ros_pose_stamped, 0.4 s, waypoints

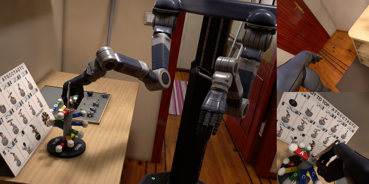R 564 -371 924, 3 -1 -100, 19 -98 2, 10, tips 15 33 124, 24 58 125, 6 58 125, -10 43 56, -22 42 51. L 472 126 951, 0 0 -100, -100 0 0, 96, tips 15 12 123, 21 -106 124, 4 -106 125, -13 -107 122, -28 -104 102. Base. Camera 1460 254 1417, -87 -35 -35, -41 90 12
right_pose: {position: {x: 0.5645, y: -0.3711, z: 0.9243}, orientation: {x: 0.995, y: 0.093, z: 0.015, w: 0.008}}
right_gripper: {position: 0.0103}
right_thumb: {thumb_x: 0.0149, thumb_y: 0.0329, thumb_z: 0.1239}
right_index: {index_x: 0.0238, index_y: 0.0580, index_z: 0.1251}
right_middle: {middle_x: 0.0058, middle_y: 0.0584, middle_z: 0.1248}
right_ring: {ring_x: -0.0100, ring_y: 0.0428, ring_z: 0.0561}
right_little: {little_x: -0.0219, little_y: 0.0418, little_z: 0.0510}
left_pose: {position: {x: 0.4723, y: 0.1259, z: 0.9508}, orientation: {x: 0.707, y: -0.707, z: -0.001, w: 0.000}}
left_gripper: {position: 0.0960}
left_thumb: {thumb_x: 0.0150, thumb_y: 0.0120, thumb_z: 0.1231}
left_index: {index_x: 0.0211, index_y: -0.1057, index_z: 0.1242}
left_middle: {middle_x: 0.0040, middle_y: -0.1062, middle_z: 0.1253}
left_ring: {ring_x: -0.0126, ring_y: -0.1069, ring_z: 0.1215}
left_little: {little_x: -0.0282, little_y: -0.1044, little_z: 0.1022}
base: {forward: 0.0000, left: 0.0000, turn_left: 0.000}

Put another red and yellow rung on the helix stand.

right_pose: {position: {x: 0.5646, y: -0.3709, z: 0.9195}, orientation: {x: 0.995, y: 0.095, z: 0.015, w: 0.008}}
right_gripper: {position: 0.0000}
right_thumb: {thumb_x: 0.0149, thumb_y: 0.0389, thumb_z: 0.1229}
right_index: {index_x: 0.0228, index_y: 0.0550, index_z: 0.1240}
right_middle: {middle_x: 0.0058, middle_y: 0.0554, middle_z: 0.1238}
right_ring: {ring_x: -0.0101, ring_y: 0.0430, ring_z: 0.0559}
right_little: {little_x: -0.0215, little_y: 0.0418, little_z: 0.0511}
left_pose: {position: {x: 0.4723, y: 0.1260, z: 0.9507}, orientation: {x: 0.707, y: -0.707, z: 0.000, w: 0.000}}
